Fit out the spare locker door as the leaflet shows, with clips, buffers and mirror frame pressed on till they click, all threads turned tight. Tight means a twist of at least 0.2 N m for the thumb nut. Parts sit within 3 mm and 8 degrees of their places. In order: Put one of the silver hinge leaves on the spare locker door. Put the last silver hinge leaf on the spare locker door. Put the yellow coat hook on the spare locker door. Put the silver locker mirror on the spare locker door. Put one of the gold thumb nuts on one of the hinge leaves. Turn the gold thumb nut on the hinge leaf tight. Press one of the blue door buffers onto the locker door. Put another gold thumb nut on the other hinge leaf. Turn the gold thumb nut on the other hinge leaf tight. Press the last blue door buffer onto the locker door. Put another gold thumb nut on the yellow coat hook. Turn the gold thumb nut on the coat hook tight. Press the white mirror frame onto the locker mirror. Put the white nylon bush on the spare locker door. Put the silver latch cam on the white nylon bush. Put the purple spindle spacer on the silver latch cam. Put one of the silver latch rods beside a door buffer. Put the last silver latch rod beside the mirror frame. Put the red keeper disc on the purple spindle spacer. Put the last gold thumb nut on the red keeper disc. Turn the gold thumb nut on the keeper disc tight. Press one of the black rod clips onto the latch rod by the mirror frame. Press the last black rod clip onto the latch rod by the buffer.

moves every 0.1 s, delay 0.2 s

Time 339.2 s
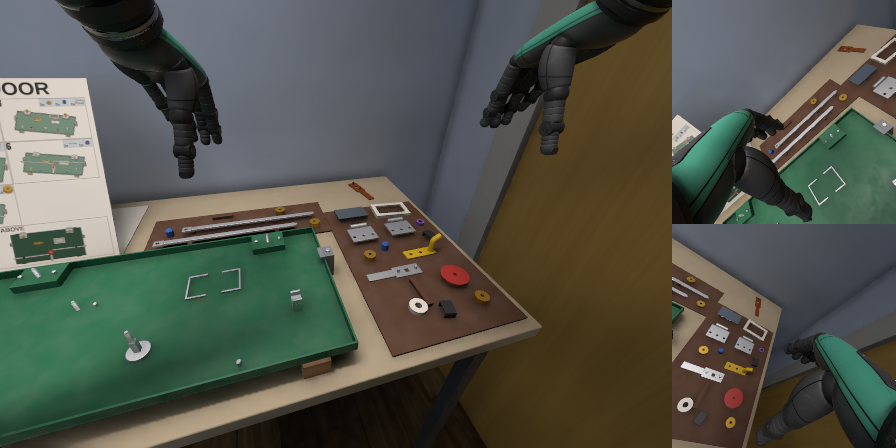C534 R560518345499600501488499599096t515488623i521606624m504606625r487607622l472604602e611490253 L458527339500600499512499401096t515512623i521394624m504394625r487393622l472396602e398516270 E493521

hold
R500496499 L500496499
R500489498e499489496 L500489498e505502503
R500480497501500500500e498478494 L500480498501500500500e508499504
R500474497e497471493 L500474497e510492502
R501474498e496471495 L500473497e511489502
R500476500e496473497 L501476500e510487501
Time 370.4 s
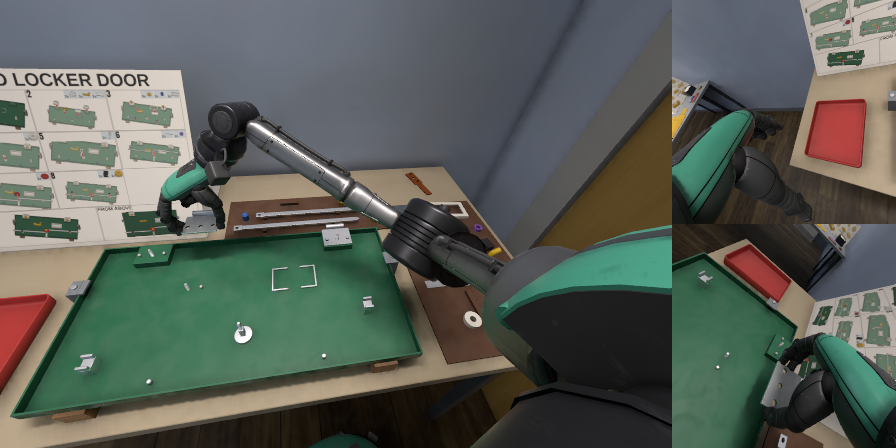C545 R437590346499600499401499484056t515510625i524581625m506581625r489543556l478542551e533567321 L369556261500600500576500435096t515512623i521394624m504394625r487393622l472396602e396520160 E470540

R457514493
R469521495
R486523497
R497519499
hold
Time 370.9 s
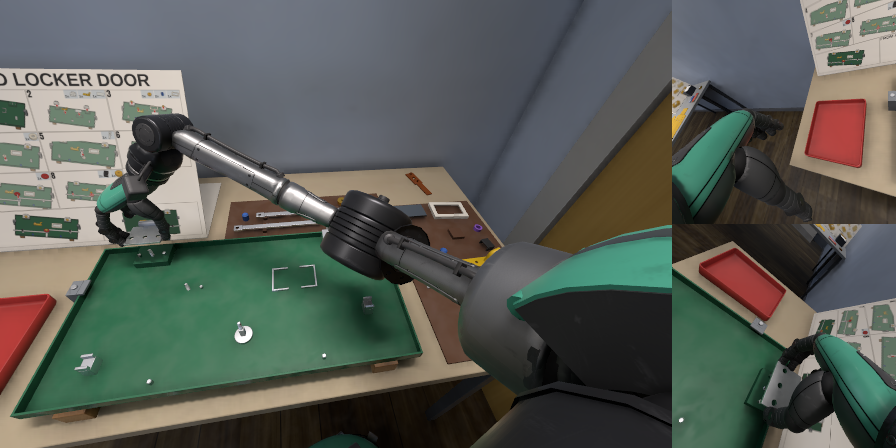C545 R413595342500600499401499485056t515510625i524581625m506581625r489543556l478542551e512561315 L369556261500600500576500435096t515512623i521394624m504394625r487393622l472396602e396520160 E470540

hold
hold
hold
R500503501503500501500
R500505501505499501500
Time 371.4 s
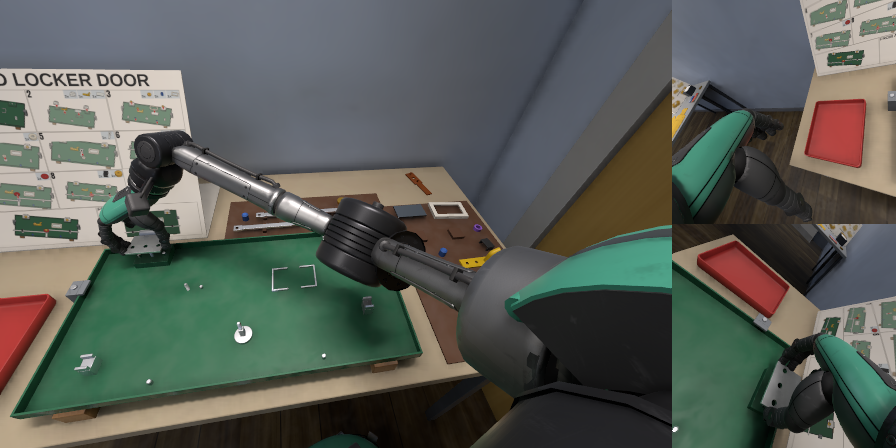C545 R412600341499600499401499485056t515510625i524581625m506581625r489543556l478542551e512563314 L369556261500600500576500435096t515512623i521394624m504394625r487393622l472396602e396520160 E470540

R501505501
R501504500t501530495
R500503500
R500502500
R500501500
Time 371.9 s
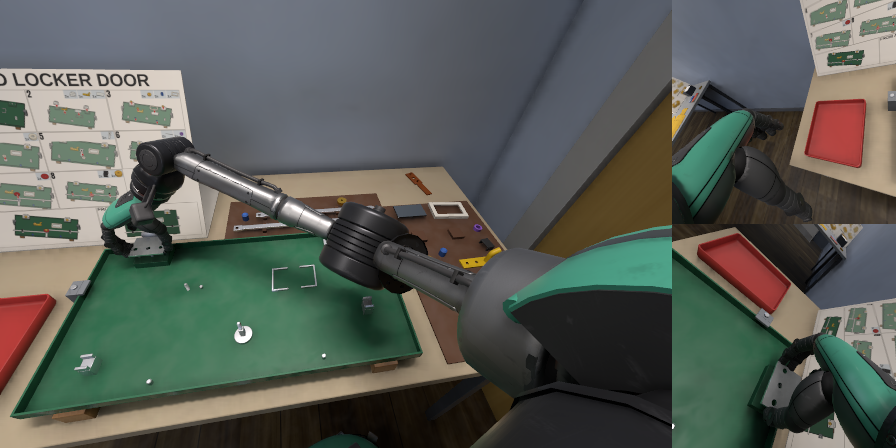C545 R412603342498600504401499484056t515510625i524581625m506581625r489543556l478542551e513564314 L369556261500600500576500435096t515512623i521394624m504394625r487393622l472396602e396520160 E470540

hold
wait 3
R500502500
R500505500
R501506499
R501505499
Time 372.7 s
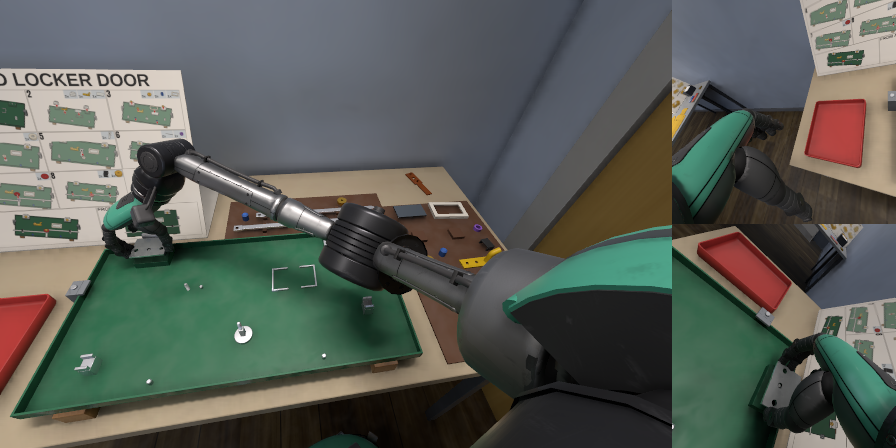C545 R412604342498600504401498484056t515510624i524581625m506581625r489543556l478542551e512564314 L369556261500600500576500435096t515512623i521394624m504394625r487393622l472396602e396520160 E470540

R500503500
hold
hold
hold
Rt500515499i500492500m500492499
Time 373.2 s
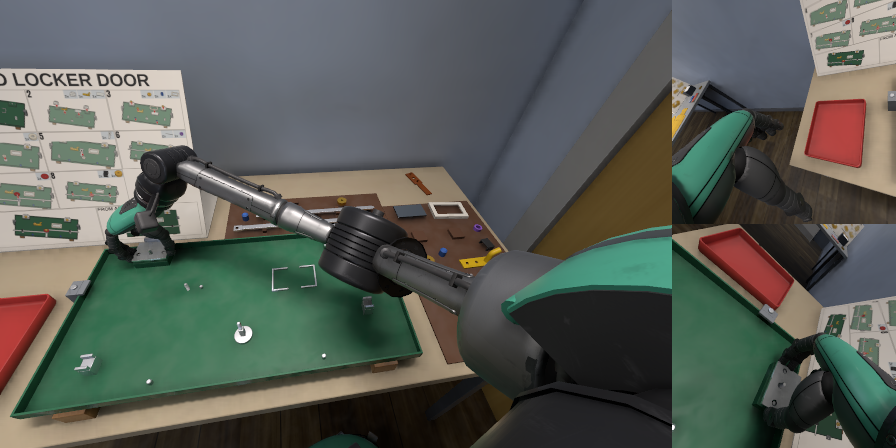C545 R412606342498600504401499484056t515510624i524581625m506581625r489543556l478542551e512565313 L369556261500600500576500435096t515512623i521394624m504394625r487393622l472396602e396520160 E470540

Rt500501500i500499500m500499500
R501498500t500499500i500501500m500501500
R501497500t500499500i500502500m500502500
R500494500t500499500i500502500m500502500
R500489500t500498500i500503500m500502500
R500483500t500497500i500504500m500504500r500498503l500499503
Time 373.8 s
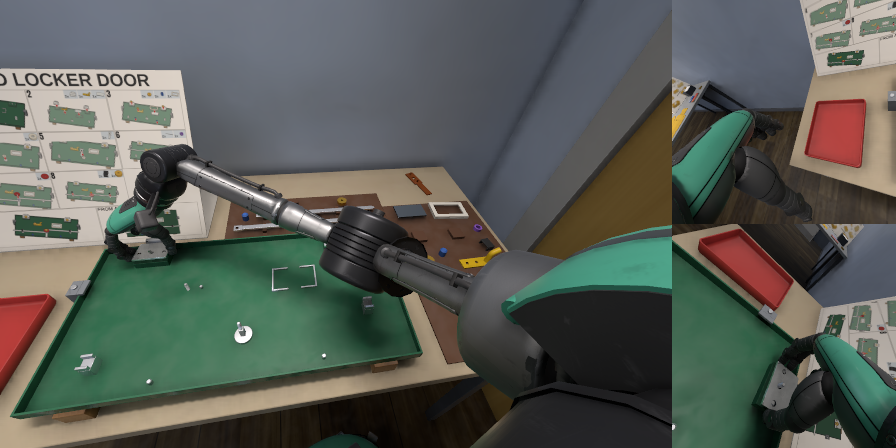C545 R412605342498600504401498484061t514507625i524583626m507583625r489543556l478542551e513565313 L369556261500600500576500435096t515512623i521394624m504394625r487393622l472396602e396520160 E470540

R500477500t500499500r501497504
R500473500r500498506l501498505
R500473500l501499503
R501483500t501501500l501498503
Rr500500502l501499503
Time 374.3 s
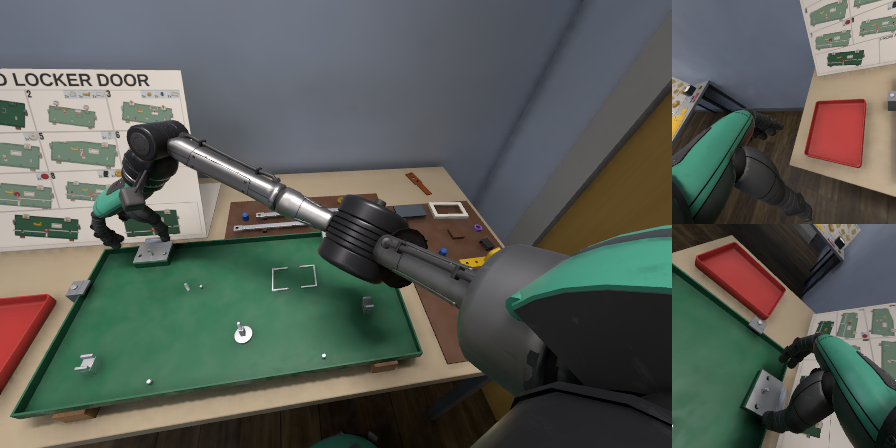C545 R412594342498600504401498484067t514505625i524587626m507587625r490540561l478540555e512562315 L369556261500600500576500435096t515512623i521394624m504394625r487393622l472396602e396520160 E470540

Rr500500502
Rr500500502
R502499500500501500500t500502500i500498500m500497500r500500502l500500502e503498504
R512499501500502500500t500508500i500492500m500492500l500500501
R525499502500504500500t500512500i500488500m500488500
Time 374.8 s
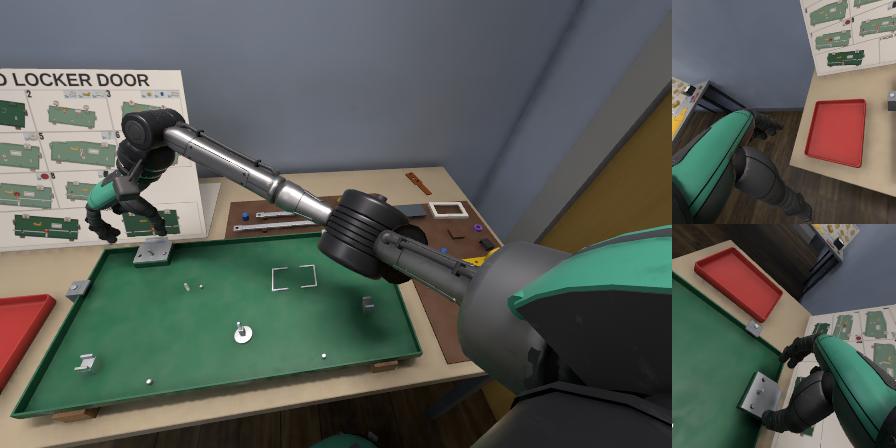C545 R412592342498600504401498484066t515506625i524587626m507587625r490540565l479539559e512560316 L369556261500600500576500435096t515512623i521394624m504394625r487393622l472396602e396520160 E470540

R539500502500506500500t500511500i500488500m500488500
R548500503499508500500t500510500i500489500m500489500
R552500503499509500500t500509500i500494500m500495500
R553500503499509500500t500503500i500497500m500497500
R553500503499508499500i500499500
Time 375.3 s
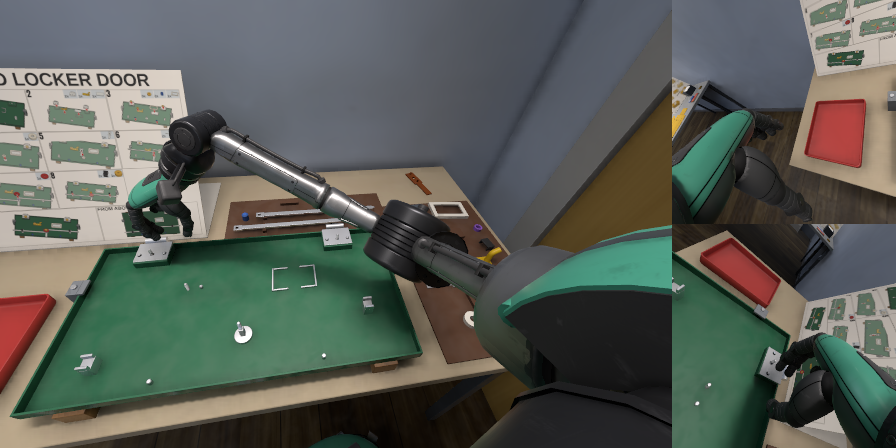C545 R430591343498600504400498495034t515521625i524570626m507570625r490540566l479539559e528567320 L369556261500600500576500435096t515512623i521394624m504394625r487393622l472396602e396520160 E470540

R553500503499508499500t500504499i499497499m500496499r500500499
R552499503499509500500t500502500i500499500m500499500r501500500
R553499504499509500500
R553499504499509499500i500501500
R553500504499509499500r499500500
